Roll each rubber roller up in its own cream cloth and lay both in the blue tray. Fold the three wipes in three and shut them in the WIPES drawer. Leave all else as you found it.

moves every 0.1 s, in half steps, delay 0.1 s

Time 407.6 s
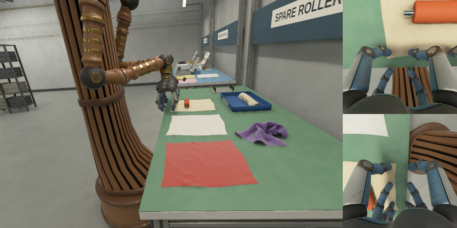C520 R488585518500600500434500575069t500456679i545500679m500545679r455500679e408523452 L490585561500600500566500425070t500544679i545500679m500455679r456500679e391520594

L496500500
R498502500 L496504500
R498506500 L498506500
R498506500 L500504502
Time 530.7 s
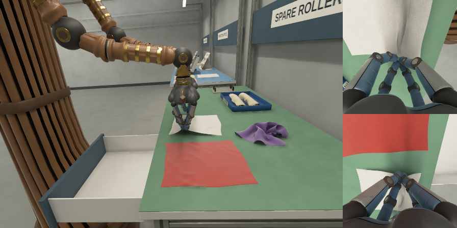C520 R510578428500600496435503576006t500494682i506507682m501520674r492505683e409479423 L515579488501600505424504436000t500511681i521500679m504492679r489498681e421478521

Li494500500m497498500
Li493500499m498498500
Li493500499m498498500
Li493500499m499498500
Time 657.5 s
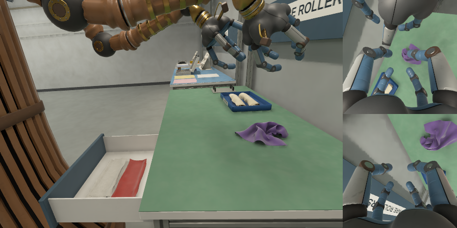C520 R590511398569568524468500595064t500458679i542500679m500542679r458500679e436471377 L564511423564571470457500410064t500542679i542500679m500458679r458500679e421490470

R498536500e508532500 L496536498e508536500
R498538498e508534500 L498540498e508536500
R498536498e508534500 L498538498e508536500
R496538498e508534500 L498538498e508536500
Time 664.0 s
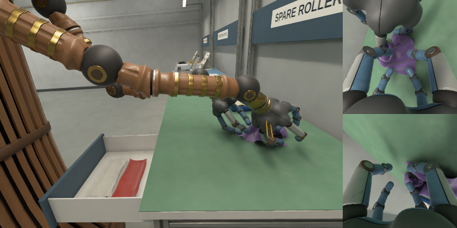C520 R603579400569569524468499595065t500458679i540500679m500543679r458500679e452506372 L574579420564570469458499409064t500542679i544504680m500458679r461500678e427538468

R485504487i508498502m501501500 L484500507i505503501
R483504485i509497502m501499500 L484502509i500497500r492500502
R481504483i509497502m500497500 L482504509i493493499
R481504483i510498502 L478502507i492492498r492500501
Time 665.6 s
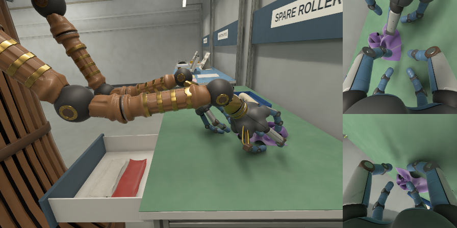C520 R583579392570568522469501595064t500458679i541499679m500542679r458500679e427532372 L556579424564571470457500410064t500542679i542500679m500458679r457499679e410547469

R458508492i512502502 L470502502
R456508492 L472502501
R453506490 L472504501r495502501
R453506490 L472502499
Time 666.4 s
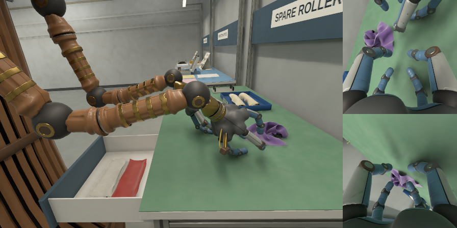C520 R564579388570568523469501595064t500458679i541501679m500542679r458500679e411542367 L544579425564571470457500410064t500542679i542500679m500458679r458501679e399550469

Lr496501501
Ri512500502
hold
Lr496500501
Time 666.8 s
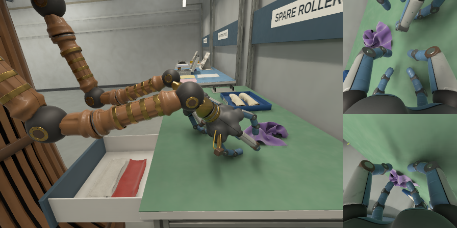C520 R561579388570568523469500595064t500458679i541501679m500542679r458500679e408544366 L542579425564571470457500410064t500542679i542500679m500458679r458501679e398551469

R492498496502502502500 L500494498502504500500
R490488493502506504500 L502486498506508500500
R486476491502510506500i510499502 L504474500510510499500r499500501
R486466491502512506500i505499501 L504468500510514499500t500499500i499500500m500501500r504499499
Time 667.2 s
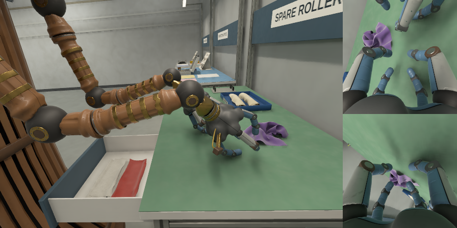C520 R561578388569569522470499595064t500458679i545501679m500542679r458500679e408544367 L543578425563571469455501411064t500542679i542500679m500458679r455501680e399550469

R484464493504512508500i494499499 L506464500512518501500t500497499i496500499m500505499r507499498
R482470491505514510500i490500498 L508466500516520501500t500499500i499500500m500501500r504499499
R481480489505516512500 L512476499518522501500
R479490489505518512500i494500499 L514488499520524503500
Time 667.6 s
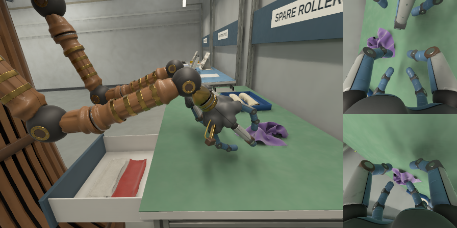C520 R557571385567573517480495598064t500458679i548500680m500542679r458500679e408544368 L544571425559575469443511418060t500540678i540500678m500461679r459500679e406548470

R479494489505520514500 L514494497520524503500t500501500
R477496489505520514500 L514498497520524503500i499500500
R477494489505520514500 L514498499520526503500
R477496489505520514500 L514496499520526501500
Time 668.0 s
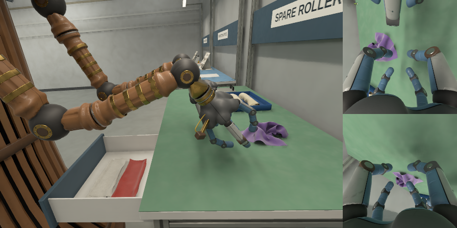C520 R553570383561578511495490599064t500458679i542500679m500542679r458500679e409543369 L548570424552581471429521433062t500541679i541500679m500460679r459500679e415545471

R477496489505518514500 L516496499520524501500t500499500
R477496489505518514500 L516496499520524503500
R478494491505520514500 L516496497520526503500
R478494491505520514500 L516498497520526501500
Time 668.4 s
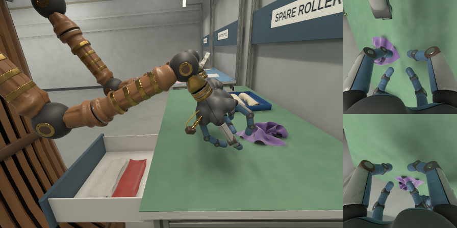C520 R548570380554584506511486598064t500458679i542500679m500542679r458500679e410542371 L551570424545585474417529452062t500540679i540500678m500459679r459500679e424540472

R478496491505518514500e513490517 L518498499520524501500i501500500
R477496489505518514500 L518496497520524503500i500499500m500501500r501500500
R478496491505518514500 L518496497520524503500
R477498489505520514500 L518498497520526501500
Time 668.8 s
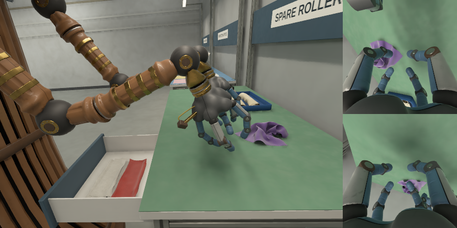C520 R543569378546589502527484595064t500458679i542500679m500542679r458500679e411541373 L555570424539590480410533474061t500540679i540500679m500459679r459500679e433535472

R477498489505520514500 L518498497520526501500
R476496491505520514500 L518496497520524501500i500501500
R476496491505518512500 L518496497520524501500
R476498491505518512500 L520500497520526501500
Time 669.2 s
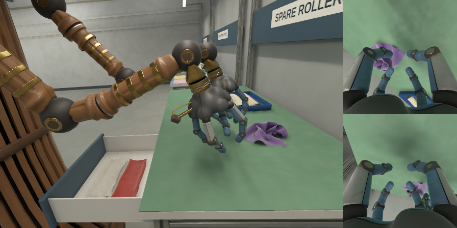C520 R538569376537593499542484589064t500458679i542500679m500542679r458500679e413540375 L560570424535593487406535497060t500540679i540499679m500460679r460500679e441529472

R476498491507520514500 L522502493520526503500
R478498493507520514500 L522504491520524503500
R478498493505518514500 L522506491520524501500
R476498493505518514500 L522508493520524501500
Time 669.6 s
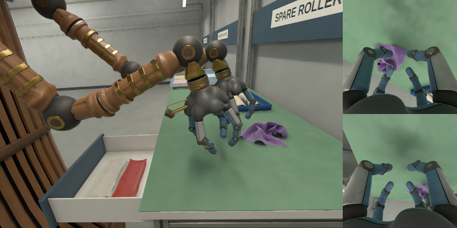C520 R533569374529596498557484581064t500458679i542500679m500542679r458500679e414539376 L565571423531595495407531521060t500540679i540500679m500460679r460500679e449521470

R478496495505518514500 L522508491518522501500
R480498495505516512500 L520506491516520499500
R482498495503512510500 L518506491514518499500
R484498497502510508500 L514506493512516499500
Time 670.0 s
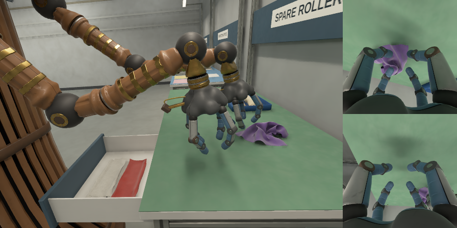C520 R528569373519598499568488572064t500458679i542500679m500542679r458500679e416537378 L570574422530595503412526540060t500540679i540500679m500460679r460500679e455514466

R488496499502510506500 L510504493510512499500
R488498497502508506500 L506502496508510500500
L504500498
hold
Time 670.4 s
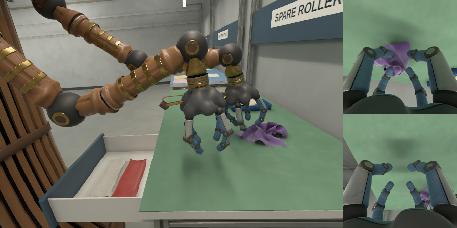C520 R525569372514599499574490567064t500458679i542500679m500542679r458500679e417537378 L573575421530595508417522551060t500540679i540500679m500460679r460500679e458510463

hold
hold
L498500498
L502504496500498500500
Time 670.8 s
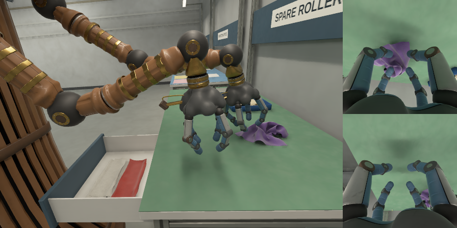C520 R525569372514599499574490567064t500458679i542500679m500542679r458500679e417536378 L574575421530595508417522551060t500540679i540500679m500460679r460500679e459509463

L504508496
L504510496500496500500
L504510498500496500500
L504512498500496500500
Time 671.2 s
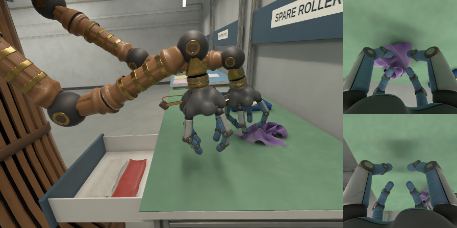C520 R525569372514599499574490567064t500458679i542500679m500542679r458500679e417536378 L575578420530595508416522550060t500540679i540500679m500460679r460500679e460508461

L500514498500496500500
L498512498
L498510500500498500500
L498512500
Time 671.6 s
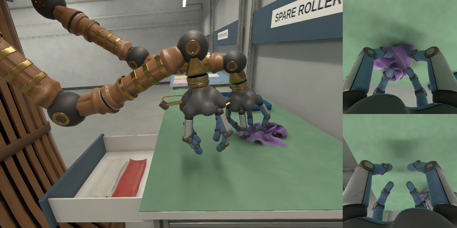C520 R525569372514599499574490567064t500458679i542500679m500542679r458500679e417536378 L576581419529595509415522548060t500540679i540500679m500460679r460500679e461506459

L498510500
L496506500
L496502500
hold
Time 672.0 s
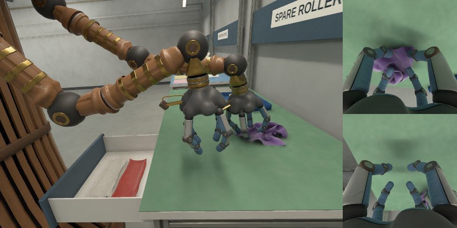C520 R525569372514599499574490567064t500458679i542500679m500542679r458500679e417536378 L576584419529595509414521547060t500540679i540500679m500460679r460500679e461506457

hold
hold
hold
L498500500
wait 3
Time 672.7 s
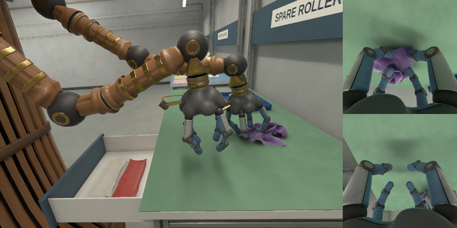C520 R525569372514599499574490567064t500458679i542500679m500542679r458500679e417536378 L576584419529595510414521547060t500540679i540500679m500460679r460500679e461505457

hold
hold
L496500500t500500501
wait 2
L498502500
hold
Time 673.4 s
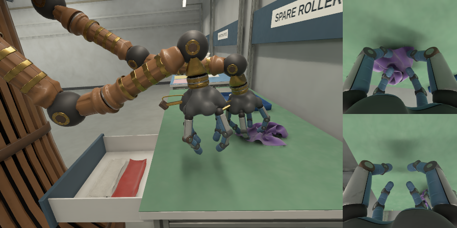C520 R525569372514599499574490567064t500458679i542500679m500542679r458500679e417536378 L576584419529595510414521547060t500539679i540500679m500460679r460500679e461505457

hold
Lt500501500
L498502498502500500500
L498502498504500500500
R498498500 L498502498506500500500t500501500
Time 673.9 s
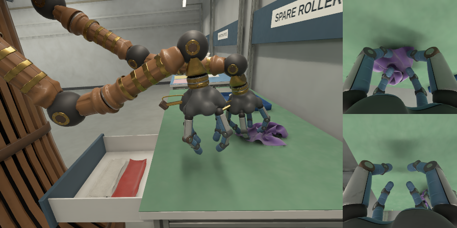C520 R525569372514599499574490567064t500458679i542500679m500542679r458500679e417536378 L576584419528595510414520547060t500540679i540500678m500460679r460500679e461504456

hold
Li500499501
Li501499501
hold
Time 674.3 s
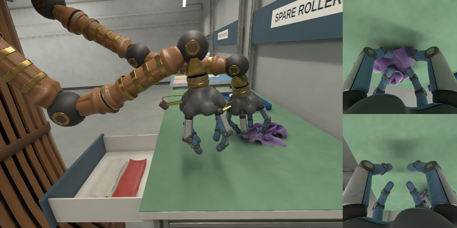C520 R525569372514599499574490567064t500458679i542500679m500542679r458500679e417536378 L576584419528595513414519548061t500540679i539501678m500460679r460500679e462503455

Li502499501
Li502498502
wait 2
Lt500499500i500499501m500501500r501500500
L496504502t500496498i495499498m500506498r506500498
L494502502r507500498
Lt500496499i495500498m500505498
L496500502
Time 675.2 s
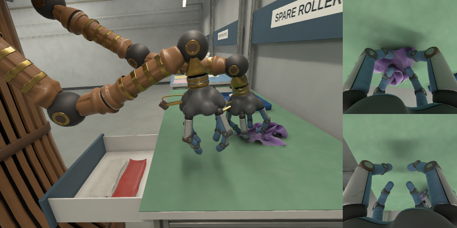C520 R525569372514599499574490567064t500458679i542500679m500542679r458500679e417536378 L575584419528595512414519548054t500537677i535500677m500464677r464500678e462504455

L494498500
Lt500499500i499500500m500502500r501500500
L494500500t500499500i498500500r501500500
L494500500i499500500
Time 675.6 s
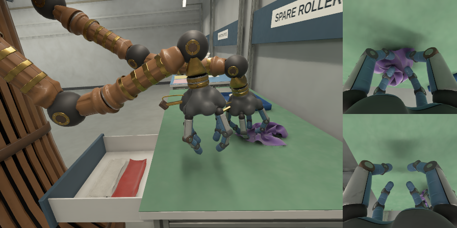C520 R525569372514599499574490567064t500458679i542500679m500542679r458500679e417536378 L575584419528595513414519548049t500535677i533500677m500466677r467500677e461504455

L494500498t500499500i499500500m500501500r502500500
L494500498i499500500m500501500
hold
L494502500i499500500m500501500
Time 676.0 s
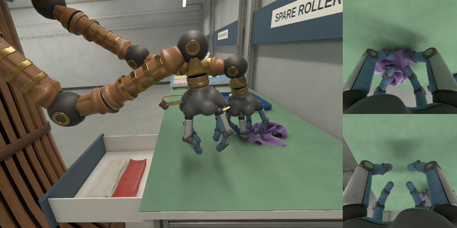C520 R525569372514599499574490567064t500458679i542500679m500542679r458500679e417536378 L575584419528595513414519548046t500534677i532500677m500468677r468500677e461505455

Lt500500501i499500500m500501500r501500500
L492500498
Lt500500501i499500500m500501500
Li499500500m500502500r501500499
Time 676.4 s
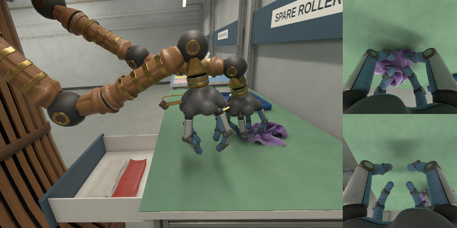C520 R525569372514599499574490567064t500458679i542500679m500542679r458500679e417536378 L574585419528595513414519548043t500532677i530500676m500469677r469500677e461505456

L496500500500500500500i499500500
Lt500500501i499500500r502500500
Li499500500m500501500
Li499500500m500501500
Li498500500m500502500r501500500
Lt500499500r501500500
L496500498t500497499i495500499m500505498r505500498
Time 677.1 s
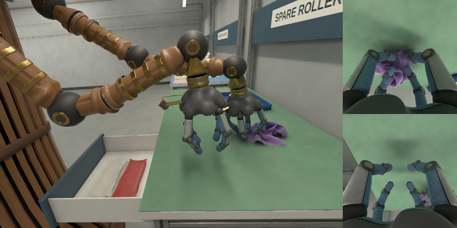C520 R525569372514599499574490567064t500458679i542500679m500542679r458500679e417536378 L574585419528595513414518548039t500530677i528500676m500471677r471500677e461505456

Lt500496499i494500498m500505498r506500498
L496500498m500505498
L496498498r504500499
Lt500498500i498500500m500503500
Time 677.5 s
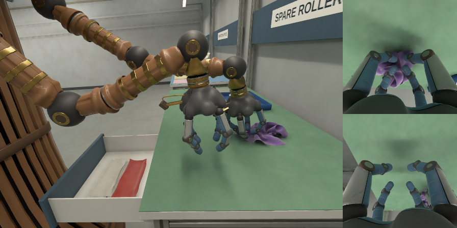C520 R525569372514599499574490567064t500458679i542500679m500542679r458500679e417536378 L573585418528595513414518548030t500526676i523500675m500477675r477500675e460506456

L494498500i498500500
L494500500t500498500i498500500m500502500r502500500
L494500500t500498500i498500500m500502500
L494502500i498500500r502500500
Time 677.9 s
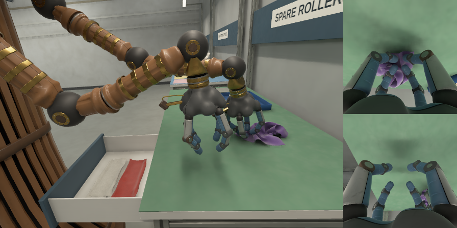C520 R525569372514599499574490567064t500458679i542500679m500542679r458500679e417536378 L573585418528595513414519548026t500524676i520500675m500479675r479500675e460507456

Lt500498500i498500500m500502500r502500500
L494502498i498500499m500503499
Lt500499500i498500499r502500499
Lt500499500i498500499r502500499
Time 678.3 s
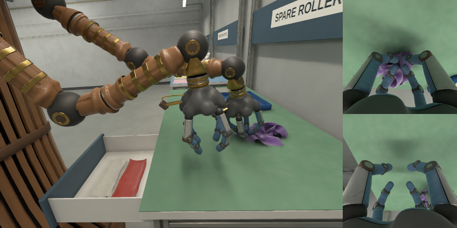C520 R525569372514599499574490567064t500458679i542500679m500542679r458500679e417536378 L572585418528595513414518548021t500521676i518500674m500481675r481500675e460507456

L496502498i498500500m500502500
hold
Lt500499500m500501500
Li499500500r501500500
L498498500500500500500m500501499
Lr501500500
Lt500499500i499500500m500501500r501500500
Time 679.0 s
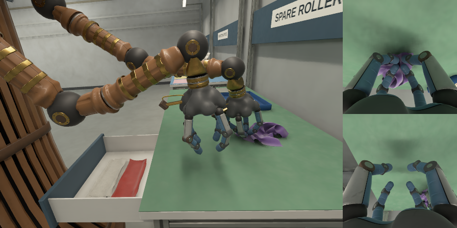C520 R525569372514599499574490567064t500458679i542500679m500542679r458500679e417536378 L572586418528595513414518548017t500520675i516500674m500484674r483500674e460507456

hold
L496498500
Lt500497499i496500498m500504498r504500498
Lt500494498i492500496m500509496r509500496
Lt500498500i497500499m500504499r504500499
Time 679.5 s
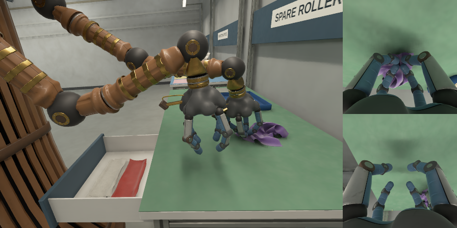C520 R525569372514599499574490567064t500458679i542500679m500542679r458500679e417536378 L572586418528595513414518548012t500518675i514500673m500486674r486500673e459507456

L496496500i500500501m500500501r500500501
L494496500t500502502i503500502m500497502r497500503
Li502500501m500498501r498500502
L496498500t500500501i500500501m500501500r500500501
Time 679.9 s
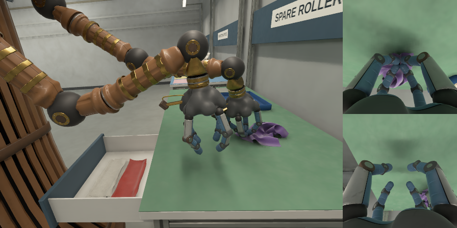C520 R525569372514599499574490567064t500458679i542500679m500542679r458500679e417536378 L572586418528595513414518548011t500517676i513500674m500486674r486500674e459508457

L496498498t500498499i496500499m500503499r503500499
Lt500499500i499500500m500501500r501500500
L496498500i499500500
hold
Lm500501500r501500500
L496498500t500499500i499500500
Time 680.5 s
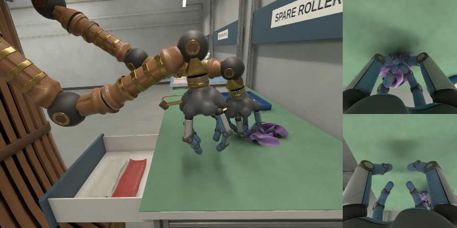C520 R525569372514599499574490567064t500458679i542500679m500542679r458500679e417536378 L572586418528595513414518548009t500516676i513500675m500487675r487500675e459508457

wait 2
Li498500500m500502500
Lt500499500r501500500
L496498502i498500499r502500499
Lt500498500i497500499m500503499
L496498502t500498499r503499498
Lr503499499
Lt500498499i496500498m500504498r504499499
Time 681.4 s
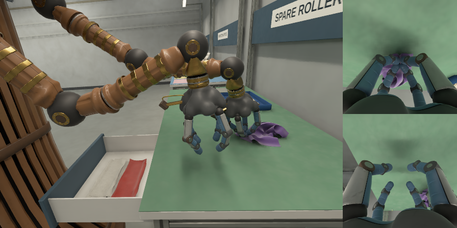C520 R525569372514599499574490567064t500458679i542500679m500542679r458500679e417536378 L571586418528595513414518548008t500515676i512500676m500488676r488501675e459508457

Li497500498m500503498r502500499
Li497500499m500502499r501500500
L496494500
L496492500
L494490500
L490488501m500503498
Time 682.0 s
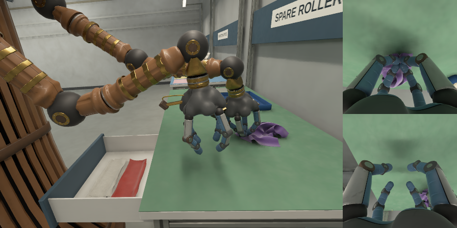C520 R525569372514599499574490567064t500458679i542500679m500542679r458500679e417536378 L571585418528595513414518548007t500515676i512499676m500488676r489501675e459509457

L486486501r502499499
L484486501
L480490501m500503499
L480492499
